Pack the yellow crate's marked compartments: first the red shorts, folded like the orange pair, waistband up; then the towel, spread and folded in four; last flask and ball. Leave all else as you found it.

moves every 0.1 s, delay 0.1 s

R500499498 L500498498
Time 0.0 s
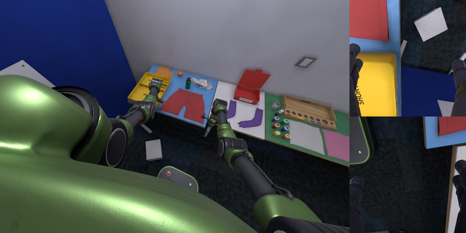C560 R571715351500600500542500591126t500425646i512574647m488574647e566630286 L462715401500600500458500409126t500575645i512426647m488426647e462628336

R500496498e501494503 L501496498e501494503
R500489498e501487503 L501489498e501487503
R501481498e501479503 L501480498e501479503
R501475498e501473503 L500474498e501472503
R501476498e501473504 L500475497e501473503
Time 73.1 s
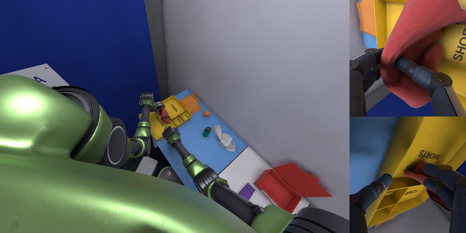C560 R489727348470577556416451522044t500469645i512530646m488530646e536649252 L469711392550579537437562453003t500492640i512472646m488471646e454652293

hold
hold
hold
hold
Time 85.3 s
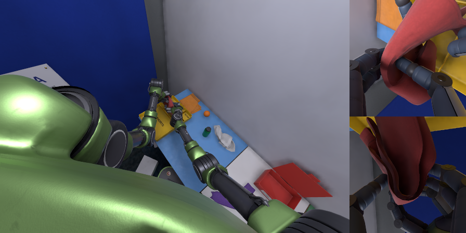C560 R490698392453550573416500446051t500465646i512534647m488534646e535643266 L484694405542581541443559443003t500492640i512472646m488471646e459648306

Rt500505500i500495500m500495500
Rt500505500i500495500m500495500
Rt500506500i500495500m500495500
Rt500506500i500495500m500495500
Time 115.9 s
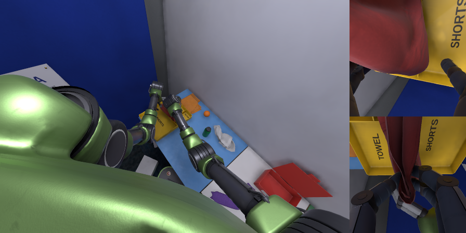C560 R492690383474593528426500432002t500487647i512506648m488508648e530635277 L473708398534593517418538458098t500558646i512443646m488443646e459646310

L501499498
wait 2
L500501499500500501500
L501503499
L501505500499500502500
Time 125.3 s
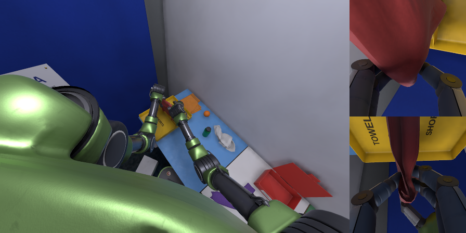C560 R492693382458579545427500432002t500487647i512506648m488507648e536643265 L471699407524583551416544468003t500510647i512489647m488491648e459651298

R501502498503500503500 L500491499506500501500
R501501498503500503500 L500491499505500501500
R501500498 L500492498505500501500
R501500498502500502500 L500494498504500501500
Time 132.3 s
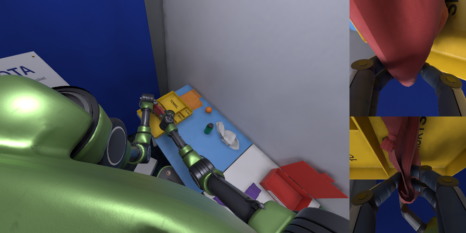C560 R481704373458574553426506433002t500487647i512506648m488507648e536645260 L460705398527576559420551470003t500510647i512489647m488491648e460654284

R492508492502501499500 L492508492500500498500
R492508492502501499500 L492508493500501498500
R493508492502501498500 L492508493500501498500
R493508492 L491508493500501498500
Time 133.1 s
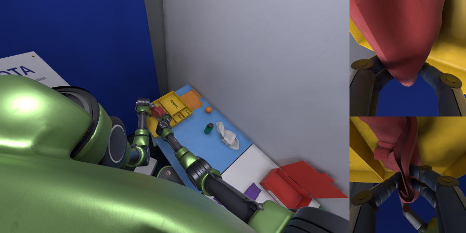C560 R476710369462573556425511435002t500487647i512506648m488507648e533644260 L455711394531575558422555471003t500510647i512488647m488491648e459655281

R500499498
hold
hold
R498502497501500499500 L498501497
R495504495 L495504495500500499500
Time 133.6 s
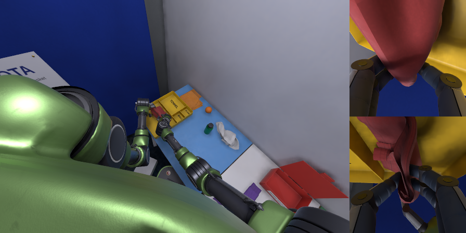C560 R476710369462573556425510435002t500487647i512506648m488507648e533644260 L455711394531575558422555471003t500510647i512488648m488491648e459655281

R493506493501501498500 L493507493
R492507492501501498500 L492508493500500498500
R492508492501501498500 L492508493500500498500
R492508492501501498500 L492508493500500498500
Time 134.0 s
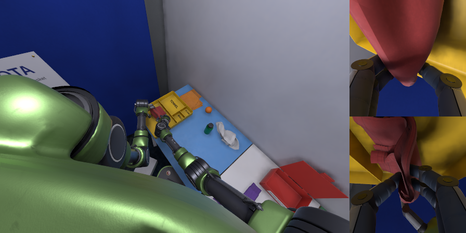C560 R474712368463573557425512435002t500487647i512506648m488507648e531643260 L453713393532575558422556471003t500510647i512488648m488491648e458655279

R492508492501501498500 L492508492500500498500
R492508492502501498500 L492508492500500498500
R492507492 L492508492
R492507492502501498500 L492508493500500498500
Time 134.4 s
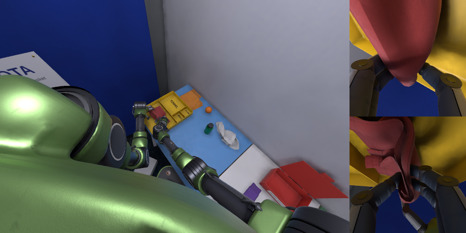C560 R471715366465574558424514436002t500487647i512506647m488507648e528642261 L450716391534574558424558471003t500510647i512488648m488491648e458655278

L494506494
hold
hold
R500499498
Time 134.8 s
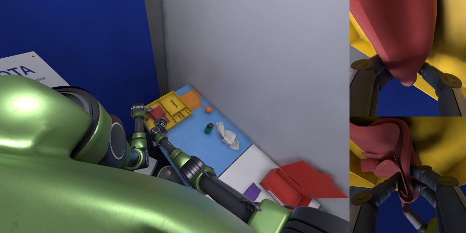C560 R469717364467573560424517437002t500487647i512506647m488507648e526640262 L448718389535573558425559471003t500510647i512488648m488491648e458655277

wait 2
Rt500524487i500483491m500482491 Lt500488494i500509496m500510495
Rt500509494i500498496m500497496 Lt500500497i500499498m500499498
Rt500491498i500515499m500514499 Lt500514499i500488499m500486499
R501499499t500484499i500518499m500518499 Lt500519499i500485499m500482499
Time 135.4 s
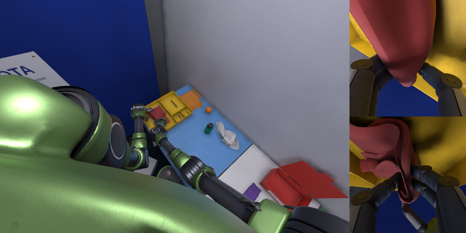C560 R469717364467573560424517437003t500487646i512507647m488508647e526640262 L448718389535573558425559471004t500510646i512488647m488490647e458655277

Rt500482500i500521500m500520500 Lt500518500i500486500m500483500
Rt500490500i500512500m500512500 Lt500509500i500492500m500491500
Rt500497500i500505500m500505500 Lt500502500i500497500m500497500
hold
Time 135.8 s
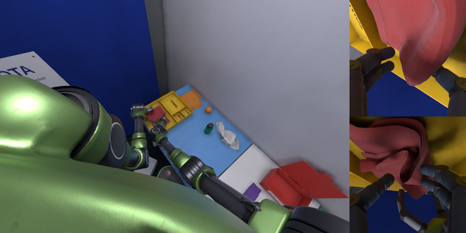C560 R469717364467573560424517437040t500471645i512527646m488528646e526640262 L448718389535573558425559471040t500530645i512473646m488472647e458655277

Rm500499500
L500498499
R500498498 L500497499
R499498497 L500496499
R498497496 L500494498
R497497495 L499494498
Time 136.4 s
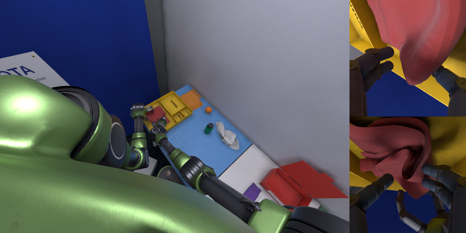C560 R469717364467573560424517437040t500471645i512528646m488528647e526640261 L448717389535573558425559471040t500529645i512472646m488472647e458655277

R497497494 L498493497
R497497494 L498493497
R497497494499500501500 L497493497
R496497494499499501500 L497493496
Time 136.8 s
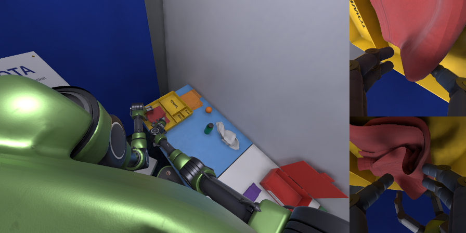C560 R468716363467573560424517437040t500471645i512528646m488528647e526641261 L448716389535573558425559471040t500529645i512472646m488472647e458655277

R496497493498499502500 L496493496
R496497492498499502500 L495494495
R496496492498499503500 L494494495
R496496492498499503500 L493494494
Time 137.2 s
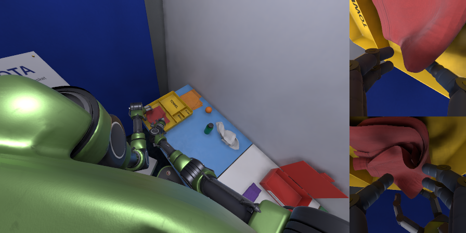C560 R467715361465574558424514436040t500471645i512528646m488528647e527642259 L446714388535573558425559471040t500529645i512472646m488472647e458656276

R496496492498498503500 L492494494
R497497491497498503500 L492494493
R498497492 L492494493
R499496492498499502500 L493494493
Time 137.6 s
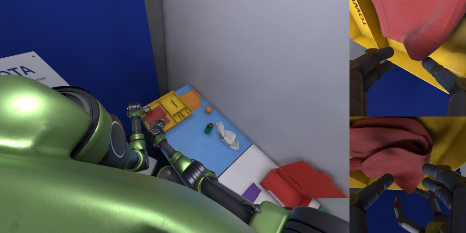C560 R465714358462574555425510435040t500471645i512528646m488528647e528643257 L444712386535573558425559471040t500529645i512472646m488472647e458656275

R501495493498499502500 L493493494
R503495492498499502500 L493492495498500499500
R505494491498499501500 L493490495497500499500
R506493490498499501500 L494489496496500499500
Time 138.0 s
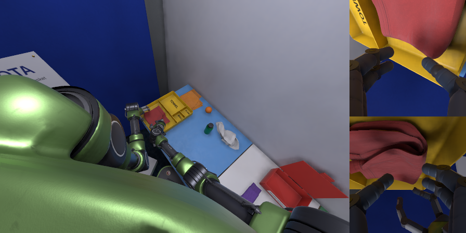C560 R465713356460575553426507434040t500471645i512528646m488528647e530645255 L441710385536574558425559471040t500529645i512472646m488472647e458656274

R508492488 L494489496495499498500
R509491487 L494488496495499498500
R510490485499500500500 L493487496495499498500
R511489484498500501500 L493486496495500498500
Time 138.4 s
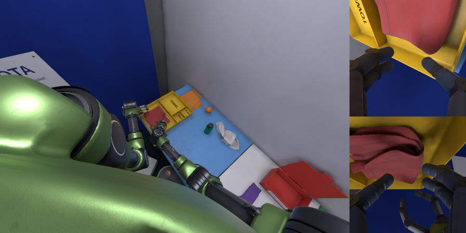C560 R468711353459575551426505433040t500471645i512528646m488528647e534647251 L439707384537576554426559467040t500529645i512472646m488472647e457656276

R512489482498499501500 L494485497495500498500
R514488481498499501500 L494485497494500498500
R515488480 L494484497494500498500
R516487479498499500500 L494483497495500498500
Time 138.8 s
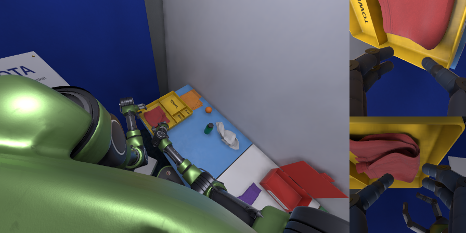C560 R471708348458576549426503433040t500471645i512528646m488528647e539650246 L437703383538578550428559463040t500529645i512472646m488472647e456655279

R514488483 L495486497496500499500
R509492488 L497490498
R505496494500500500500
hold
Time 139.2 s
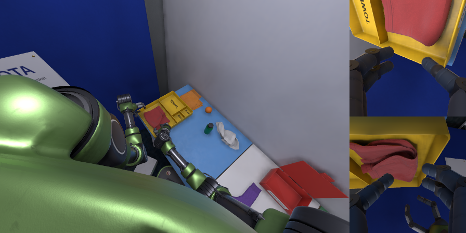C560 R475705343458577548427502432040t500471645i512528646m488528647e544653241 L435699382539579546428558461040t500529645i512472646m488472647e455655282

hold
hold
Lt500499500
Lt500490502i500504502m500503502
Lt500468502i500507506m500506506
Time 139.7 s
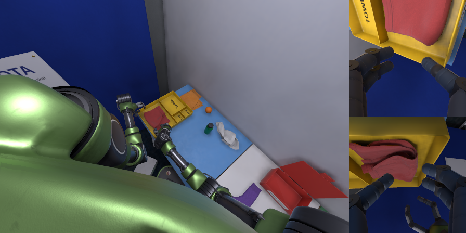C560 R475705343458577548427502432040t500471645i512528646m488528647e544653240 L435699382539580546428558461040t500529645i512472646m488472647e455655282

Lt500449494i500512508m500510508
Lt500446485i500514506m500519505
Lt500461483i500514503m500513502
Lt500479487i500511500m500509500
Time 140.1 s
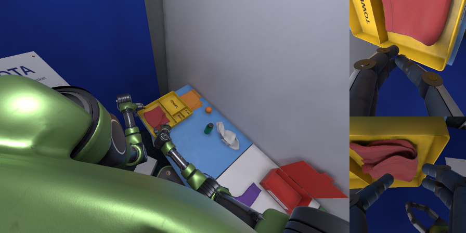C560 R475705343458577548427502432040t500471645i512528646m488528647e544653240 L435699382539580546428558461000t500483644i512480655m488479655e455655282

Lt500484490i500505500m500508500
Lt500492495i500513495m500514496
Lt500499497i500517485m500519484
Lt500513500i500516466m500517466
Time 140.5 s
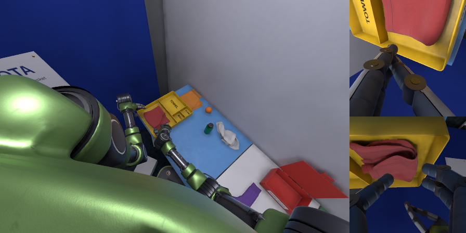C560 R475705343458577548427502432040t500471645i512528646m488528647e544653240 L435699382539580546428558461000t500479644i512477657m488477657e455655282

Lt500518501i500507457m500507457
Lt500519502i500503467m500503467
Lm500501480
Lt500522512i500501489m500500489
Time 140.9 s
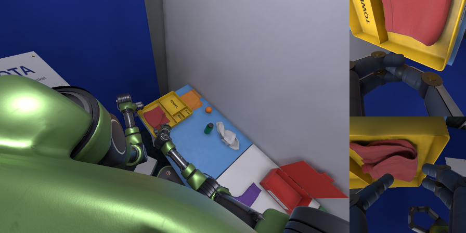C560 R475705343458577548427502432040t500471645i512528646m488528647e544653240 L435699382539580546428558461000t500476631i512487624m488487624e455655282

Lt500519512i500500491m500499491
R502499498t500495500i500505500m500505500 Lt500520513i500499492
R510500496499503500500t500492500i500507500m500508500 Lt500521515m500499493
R519500493498505500500 Lt500522516
R528500490497507500500 Lt500521516i500499494m500499494
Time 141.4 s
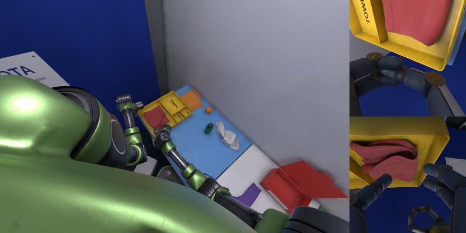C560 R476705343458577548426502432048t500467645i512532646m488532647e544653240 L435699382539580546428558461000t500476625i512486619m488486619e455655282

R533500488497509500500t500499500
R538499486497510499500 Lt500522516m500498494
R540498484496511499500 Li500498494
R542498481496512499500 Lt500523517m500498494
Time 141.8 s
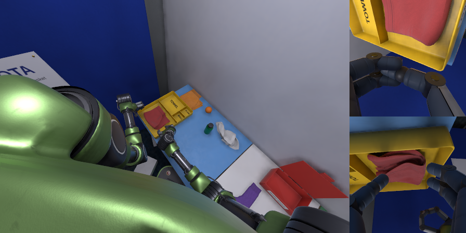C560 R485705340462579549421500439055t500463645i512535646m488535646e549654236 L435699382539580546428558461000t500475625i512485619m488486618e455655282

R544497479495512500500 Lm500498494
R546496477495513500500 Lt500524518m500498494
R547495475494513500500
R548494473494513500500
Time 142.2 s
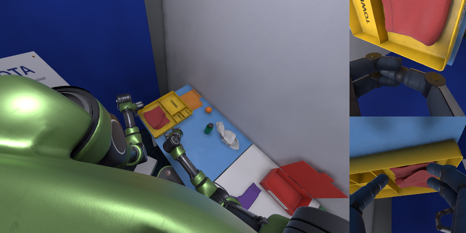C560 R499704334469581550414498450055t500463645i512535646m488535646e555656230 L435699382539580546429558461000t500475624i512485618m488485618e455655283

R548494472494514499500
R547493471494514499500 Li500498494
R546493471494514500500
R545492471493514500500 Lm500498494
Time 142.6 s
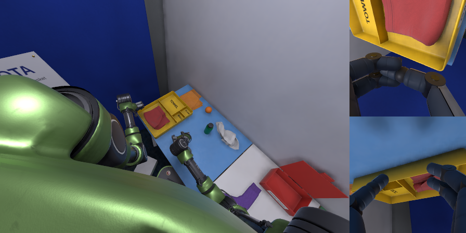C560 R514703326477584548407495463055t500463645i512535646m488535646e561656222 L435699382539580546428558461000t500475624i512485618m488485618e454655283

R544493471493514500500 L501499498
R542493473493513500500 L503499497499498500500
R540494475494513499500 L505499496499497500500
R537495479495512499500 L508499495499496500500
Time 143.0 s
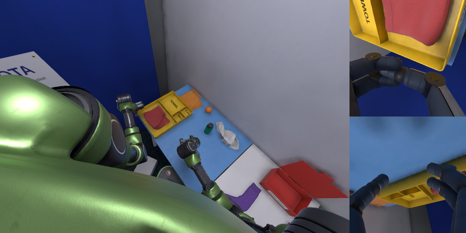C560 R528700317483588545403493478055t500463645i512535646m488536646e565655215 L435699382539580546429558460000t500475624i512485618m488485618e455655283

R535497483495512499500 L509499495499496500500
R532499489495511499500 L510499494499495500500
R531501493495511499500 L511499494498495500500
R530502494496511499500 L512500493498494500500
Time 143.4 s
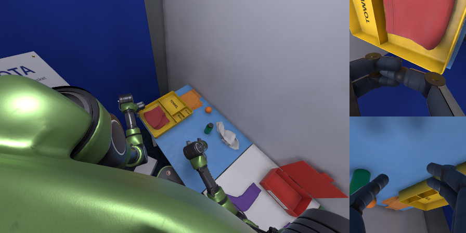C560 R539699312489590542401492491055t500463645i512535646m488536646e567655210 L438699381537580547431557457000t500475624i512485618m488485618e455655281

R529502495496510499500 L513500493498494500500
R530502494496510499500 L514500492498493499500
R530502494496510499500 L515499492498493499500
R530502493495511499500 L515499492497493499500
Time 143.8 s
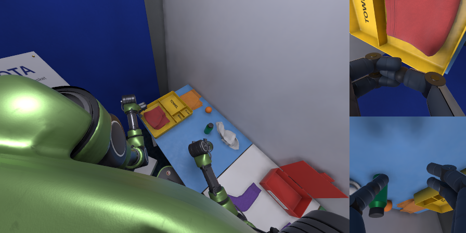C560 R549700310494592538400493502055t500463645i512535646m488536646e565655209 L442699379534581547434556451000t500475624i512485618m488485618e457655279

R530502493495511499500 L515500492497493500500t500524519m500498494
R530502492495510499500 L516501491497493500500
R531502492495510499500 L517501491497492500500
R531501491495510499500 L517501491497492499500
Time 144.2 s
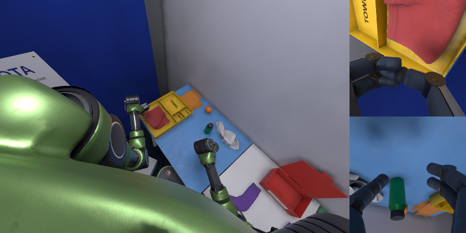C560 R558701309499594533401494514055t500463645i512535646m488536646e564655209 L446700377530583547438555444000t500475624i512485618m488485618e458656277

R531501491495510499500 L517501491498491499500
R530501490495510499500 L518501490497491499500
R530502490495510500500 L518501490497491500500
R530502490496510500500 L518501490497491500500i500498494
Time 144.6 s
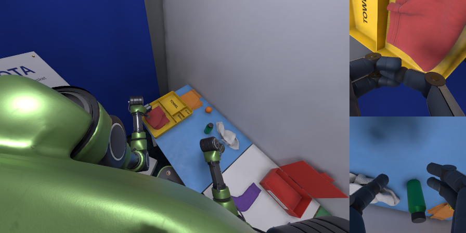C560 R568702306503596528403496525055t500463645i512535646m488536646e562655210 L451700375527584548444554437000t500475624i512484618m488485618e458656275

R530502490496510500500 L518501491497491500500
R530501490495510500500 L518502490497491500500
R529501490495509500500 L518502490497491499500
R529501490495509500500 L518502490497491499500
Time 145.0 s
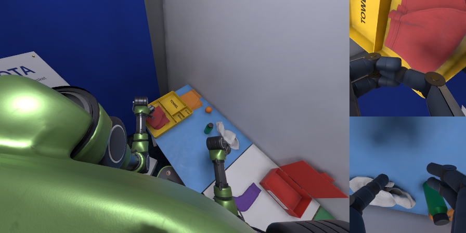C560 R578702303506597523406497535055t500463645i512535646m488536646e560655210 L457701372522585547451551430000t500475624i512484618m488485617e459656273

R529501489495509501500 L518502490497491499500
R529501489495509501500 L518503490497492499500
R529501489496509501500 L517503490497492499500
R528501489496509501500 L517504491498492499500
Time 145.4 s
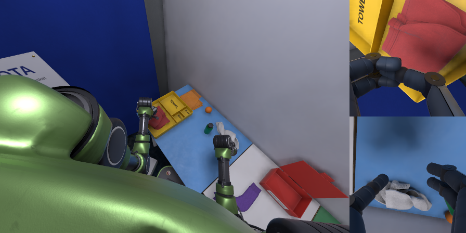C560 R587703300506598517410498544055t500463645i512535646m488536646e559655213 L463702369518587546458549423000t500475624i512484618m488485617e459656271

R528501489496508501500 L517504491498492499500
R528501490496508501500 L517505490498492499500
R528501490496508501500 L516505490497492500500
R528500490496508502500 L515506490497493500500
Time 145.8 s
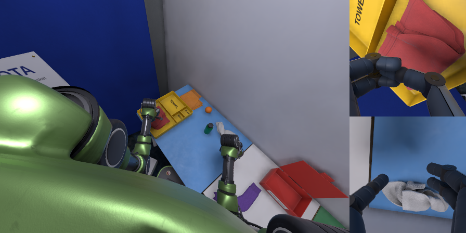C560 R596703297506599512415499552055t500463645i512535646m488536646e558656215 L468703367514588546466548419000t500475624i512484618m488485617e459656270

R527500490496508502500 L515506491497493499500
R527500489497507502500 L515507491498493499500
R526500489497507501500 L514507491498493499500
R526499490497507501500 L514507491498493499500
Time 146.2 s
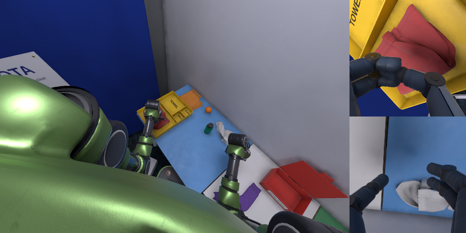C560 R604704294505600507420499559055t500463645i512535646m488536646e558656219 L473705364511589544473545415000t500475624i512484618m488485617e459656269

R526499490497507501500 L513507492498493499500
R525499490497506502500 L513506493498494499500
R524499490498506502500 L512506493498494499500
R523499491498505502500 L511506493498495499500
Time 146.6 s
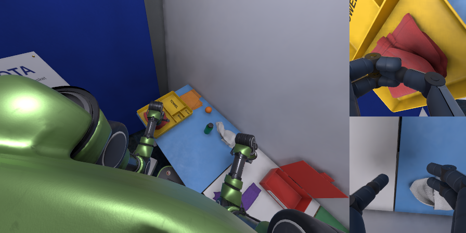C560 R612704291503600504424500565055t500463645i512535646m488536646e560656223 L477708362508590543479543412000t500475624i512484618m488485617e459656269

R522499490498505501500 L510506493498495500500
R522498491498505501500 L509506494499495500500
R521498491498505501500 L509505495499495500500
R520498491498505501500 L508504495499496499500
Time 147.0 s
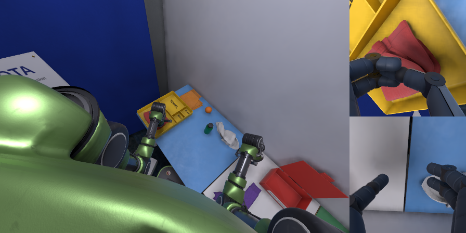C560 R620703288501600502428500569055t500463645i512535646m488536646e561656226 L480710360506591541485542410000t500475624i512484618m488485617e459656269

R517499492499504501500 L507504496499496499500
R512498494
hold
R502499498
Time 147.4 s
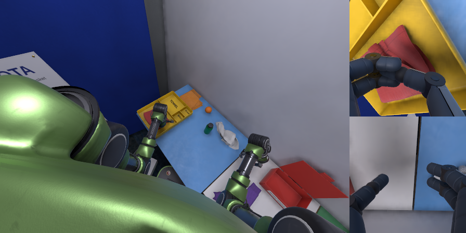C560 R625703286500600500431500573055t500463645i512535646m488536646e563656228 L483711359505591541489541409000t500475624i512484618m488485617e459656268

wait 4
R499500500 L499500500
hold
hold
hold
Lt500519512i500500491m500500491
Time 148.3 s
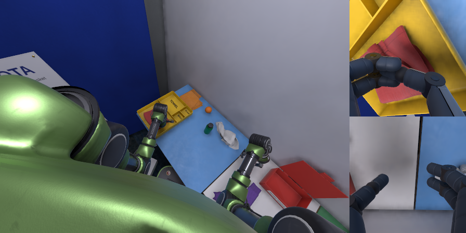C560 R626703286500600500432500573055t500463645i512535646m488536646e563656228 L483712359505591541489541409000t500475623i512484617m488485617e459656269

Lt500522516i500501491m500501491
Lt500519515
Lt500520516i500502493m500502493
Lt500519516
hold
Li500502494m500502493
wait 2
Lt500518515i500505502m500505502
Lt500518516i500502503m500502503
Lt500518515i500496505m500495505
Lt500519514i500492506m500491506
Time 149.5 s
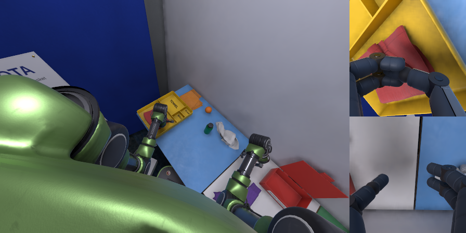C560 R626703286500600500432500573055t500463645i512535646m488536646e563656228 L483712359505591541489541409000t500479625i512489619m488490619e459656269

Li500491506m500491506
Lt500518513i500491506m500491506
Lt500518513i500490506m500490506
hold
Li500489506m500489506
Lm500488506
Li500488506
Lm500488506
hold
Li500488506m500487506
Lt500516510i500504503m500504503
Lt500519512i500499504m500499504
Lt500517510i500487506m500487506
